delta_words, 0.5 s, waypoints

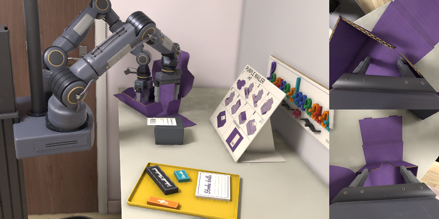R 32 577 1706, -4 100 -2, -83 -4 -56, 94. L -81 653 1862, 0 100 0, 38 0 93, 79. Base. Camera 1518, 1 35 94, 100 -4 0

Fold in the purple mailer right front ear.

R right 3 down 12 away 1 tipaway 2 tipright 3 close 32 L left 1 up 10 near 1 ccw 1 open 1 B500500500
